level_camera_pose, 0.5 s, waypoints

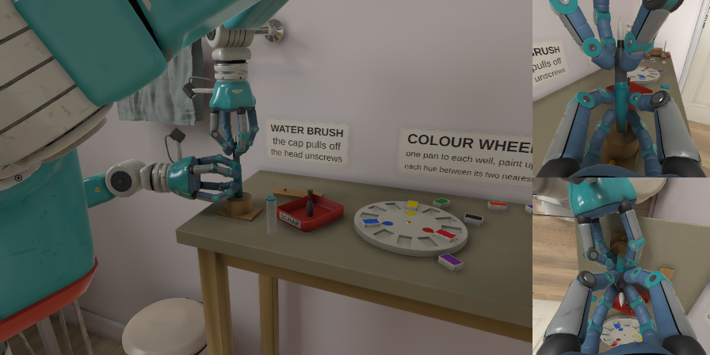R -64 192 686, -1 100 0, 89 1 46, 14, tips 0 -13 123, 13 0 123, 0 14 123, -14 0 123. L -68 253 686, 100 1 -6, -3 -71 -71, 20, tips 0 16 122, 17 0 123, 0 -17 122, -16 0 121. Base. Camera 1187, -1 35 94, 100 3 0
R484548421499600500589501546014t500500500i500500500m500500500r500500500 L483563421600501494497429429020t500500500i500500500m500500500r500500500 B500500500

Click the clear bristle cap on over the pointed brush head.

R488534416500600499581501559044t500484500i515500500m500515500r486500500 L483563421600501494497429429004t502483490i473506481m509521487r517507491
